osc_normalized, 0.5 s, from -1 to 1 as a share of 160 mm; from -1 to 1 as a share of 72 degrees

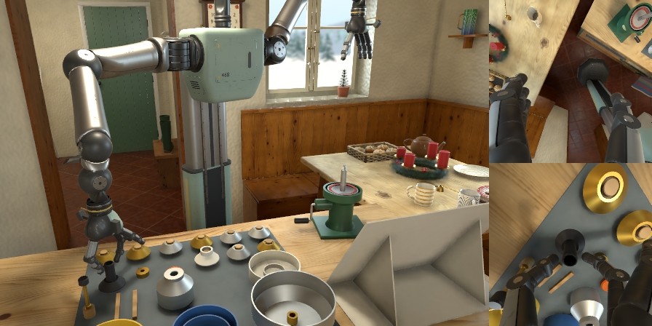R 387 -640 77, 0 0 -100, -41 91 0, 36, tips 0 -28 145, 23 103 129, 0 26 146, -23 103 129. L 365 428 567, 0 0 -100, 0 -100 0, 126, tips 0 76 145, 23 -74 147, 0 -74 147, -23 -74 147. Base. Camera 1230 -857 607, -74 60 -31, 63 77 -2

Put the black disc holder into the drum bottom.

[-0.001, 0.001, -0.039, 0.000, 0.000, 0.000, 0.42, 0.000, 0.000, 0.000, 0.000, 0.000, 0.000, 0.000, 0.000, 0.000, 0.000, 0.000, 0.000, -0.002, 0.000, 0.001, 0.000, 0.000, 0.000, -1.00, 0.000, 0.000, 0.000, 0.000, 0.000, 0.000, 0.000, 0.000, 0.000, 0.000, 0.000, 0.000, 0.000, 0.000, 0.000]
